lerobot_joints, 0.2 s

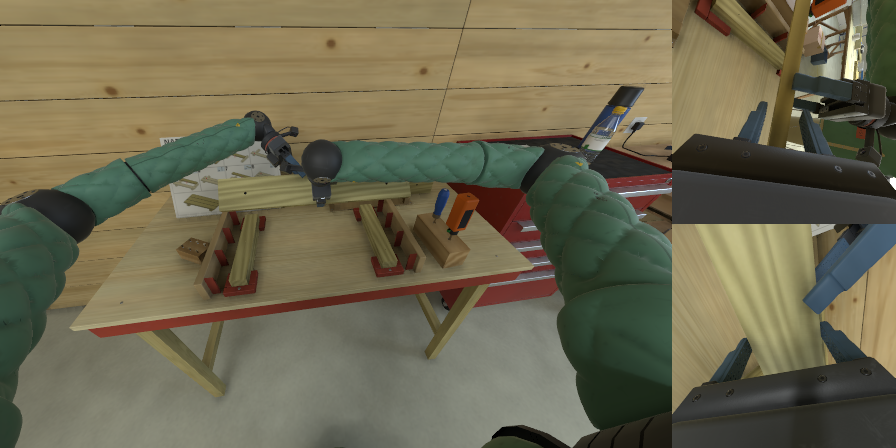R joints 90 38 -87 124 -134 89 -4, 747 -55 201, 70 0 -71, 71 -1 70, 95. L joints 84 30 -78 82 -42 88 -21, 789 -10 222, -57 -59 -57, -71 0 71, 46. Torso joints 602. Base. Head -9 39. Camera 150 -14 551, 76 -12 -64, -16 -99 0
{"right_j1.pos": 89.5, "right_j2.pos": 38.4, "right_j3.pos": -86.5, "right_j4.pos": 124.5, "right_j5.pos": -133.7, "right_j6.pos": 89.3, "right_j7.pos": -4.0, "right_grip.pos": 86, "left_j1.pos": 83.9, "left_j2.pos": 29.6, "left_j3.pos": -78.3, "left_j4.pos": 81.9, "left_j5.pos": -42.2, "left_j6.pos": 88.1, "left_j7.pos": -20.6, "left_grip.pos": 42, "t1.pos": 601.9, "forward.pos": 0.0, "left.pos": 0.0, "turn_left.pos": 0.0, "pan.pos": -8.9, "tilt.pos": 39.0}

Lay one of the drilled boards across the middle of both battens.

{"right_j1.pos": 89.7, "right_j2.pos": 38.4, "right_j3.pos": -86.3, "right_j4.pos": 124.6, "right_j5.pos": -133.3, "right_j6.pos": 89.5, "right_j7.pos": -4.0, "right_grip.pos": 73, "left_j1.pos": 86.2, "left_j2.pos": 32.5, "left_j3.pos": -78.9, "left_j4.pos": 82.0, "left_j5.pos": -41.9, "left_j6.pos": 88.7, "left_j7.pos": -19.8, "left_grip.pos": 42, "t1.pos": 600.7, "forward.pos": 0.0, "left.pos": 0.0, "turn_left.pos": 0.0, "pan.pos": -8.9, "tilt.pos": 39.0}
